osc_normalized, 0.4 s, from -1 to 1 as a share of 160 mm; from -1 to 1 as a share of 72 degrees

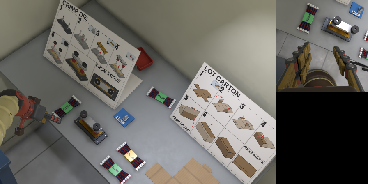R 532 50 953, 35 -25 -90, -10 -97 24, 52. Base. Camera -167 -394 2489, 51 9 -86, 27 -96 6

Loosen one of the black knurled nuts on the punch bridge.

[0.174, -0.162, -0.032, 0.171, 0.007, -0.365, 0.32, 0.000, 0.000, 0.000]
